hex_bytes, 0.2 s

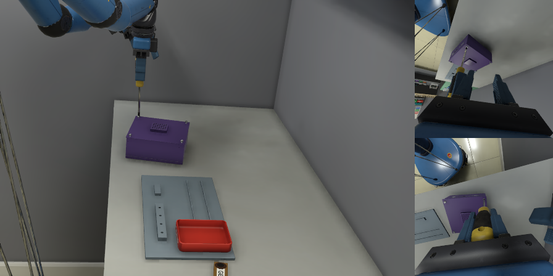R -150 520 1634, 1 100 3, -8 -3 100, 32. L -140 488 1739, 40 80 -44, 82 -9 57, 44. Base. Camera 735, 4 40 92, 99 -11 0

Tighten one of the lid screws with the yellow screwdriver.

8028098017F37EAD9BFFF800800800800800800879800800800
